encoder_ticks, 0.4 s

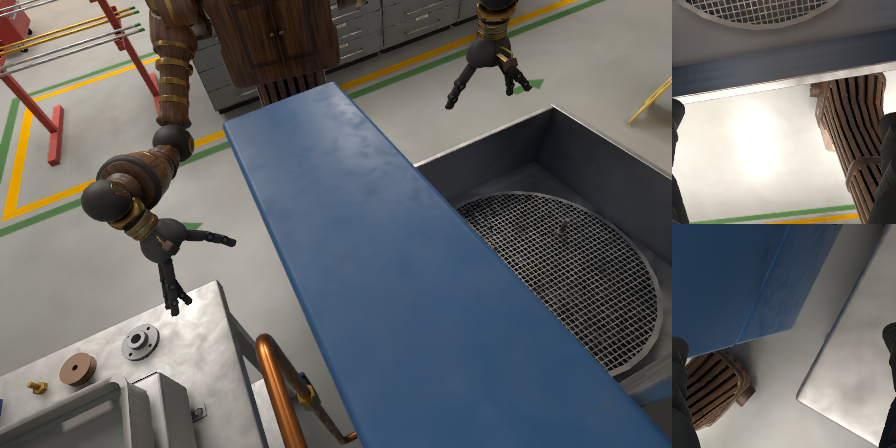R joints 42 15 75 40 -104 54, 690 -255 285, 21 44 -87, 69 -70 -18, 126, tips 0 -76 145, 23 103 129, 0 74 147, -23 103 129. L joints -12 111 118 -78 68 -62, 434 447 373, 3 0 -100, 0 -100 0, 126, tips 0 76 145, 23 -102 129, 0 -74 147, -23 -102 129. Torso joints 935. Camera 1164 28 919, -63 1 -78, 18 97 -14
2521,2214,2901,2505,870,2658,126,0,-76,145,23,103,129,0,74,147,-23,103,129,1912,3306,3390,1161,2824,1343,126,0,76,145,23,-102,129,0,-74,147,-23,-102,129,935

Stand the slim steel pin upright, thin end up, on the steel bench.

2521,2214,2900,2505,870,2657,126,0,-75,145,23,102,129,0,74,147,-23,102,129,1956,3228,3326,1099,2822,1281,126,0,76,145,23,-102,130,0,-74,147,-23,-102,130,935
